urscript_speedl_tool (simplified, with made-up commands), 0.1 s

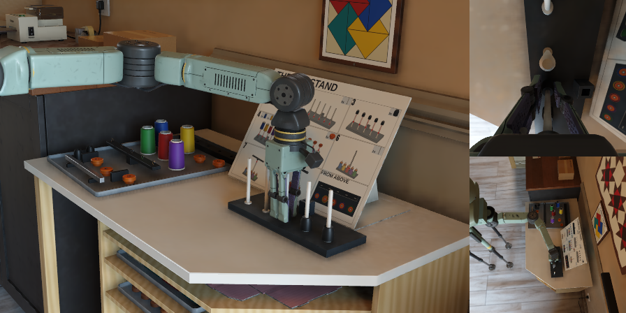R 117 495 1223, 0 100 0, 79 0 62, 22. Base. Camera 538, 1 30 95, 100 -2 0

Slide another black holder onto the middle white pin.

speedl(in_tool([0.002, 0.002, -0.004, 0.00, 0.00, 0.00]), a=5)
rq_move(166)
set_base([0.000, 0.000, 0.00])
